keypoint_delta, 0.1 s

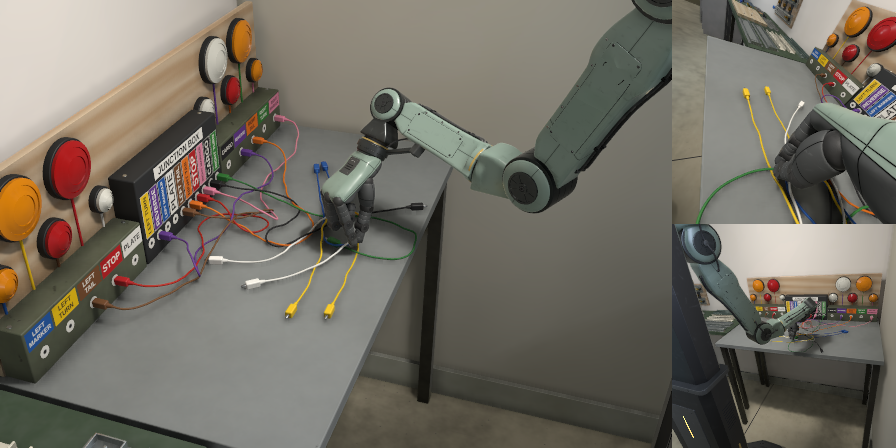R 27 840 1277, 9 98 -15, -86 0 -51, 0, tips 18 48 149, 23 63 151, 8 53 84, -13 49 74. Base. Camera 880, -1 54 84, 100 1 0

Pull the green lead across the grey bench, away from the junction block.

R509499501497500496496500498t500496500i499507501m500500503r500500502 B500500500
